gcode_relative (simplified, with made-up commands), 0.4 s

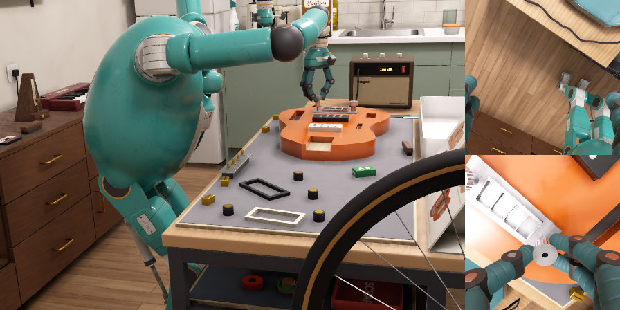R 478 29 960, 0 1 -100, -81 -59 0, 14, tips 0 -16 145, 12 15 147, -12 16 146. L 289 452 1055, 0 0 -100, 34 -94 0, 126, tips 0 75 145, 12 -74 147, -12 -74 147. Base. Camera 468 -1771 1324, -14 95 -29, 99 13 -4

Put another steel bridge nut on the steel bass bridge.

T1 G91 G1 X0.5 Y1.2 Z-9.7 A0.0 B0.0 C0.0 S0.0
